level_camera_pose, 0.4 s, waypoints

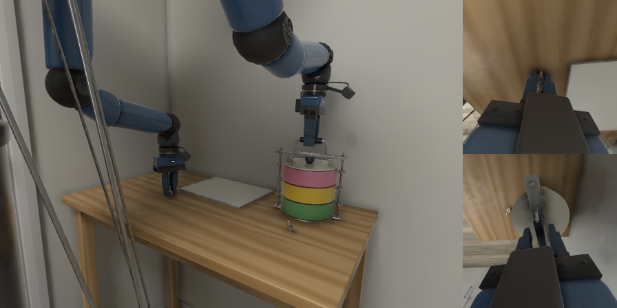R 223 104 765, -1 100 0, 45 1 89, 36. L -200 299 884, 0 100 0, 81 0 59, 15. Base. Camera 317, 0 19 98, 100 -2 0
R556526441499600500545501589036 L450575471500600500581500559015 B500500500

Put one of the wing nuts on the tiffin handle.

R552514434501600501556499583036 L457559470500600500577500564000
